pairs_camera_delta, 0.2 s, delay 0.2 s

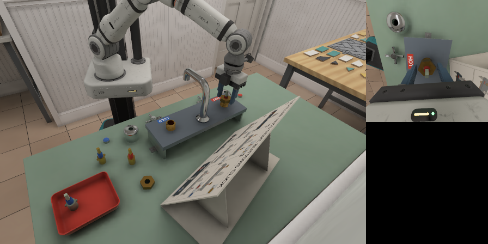R 173 -99 823, -5 73 68, 68 53 -52, 53. Camera 1414, 5 -73 -68

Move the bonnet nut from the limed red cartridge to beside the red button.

position x=+0 y=+1 z=+0 rotation rx=-1.4 ry=+19.6 rz=+18.3
